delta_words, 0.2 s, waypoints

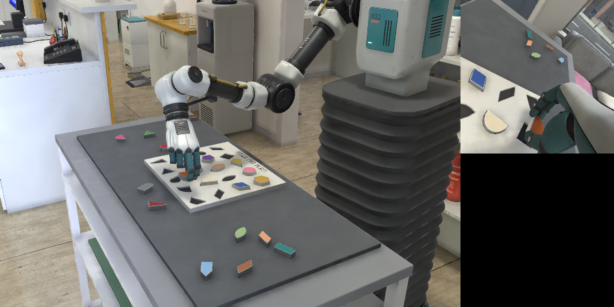R -104 553 1115, 0 100 1, 31 1 -95, 24, tips 16 27 124, 24 63 125, 7 67 125, -10 43 56, -22 42 51. Base. Camera 1426, 0 41 91, 100 0 0

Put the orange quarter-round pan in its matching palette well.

R left 2 away 5 tipaway 0 close 15t500508498i499499499m500492497r500500500l500500500 B499499500
